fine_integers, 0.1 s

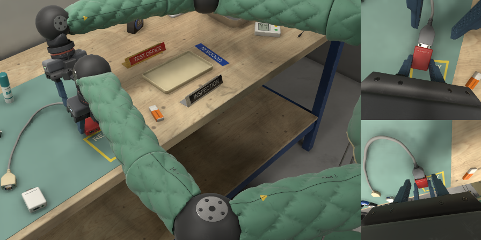R 924 -133 77, -22 31 -93, -81 -59 0, 54. L 885 -70 35, 16 -20 -97, -80 -61 0, 41. Camera 667 850 874, -2 -75 -66, -100 0 3
92410,-13336,7677,-26037,13207,5123,5384,88475,-7034,3544,26957,-13346,3531,4080

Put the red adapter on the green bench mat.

92383,-16980,11295,-26044,13204,5136,5384,87248,-6600,3575,26832,-13573,3495,3094
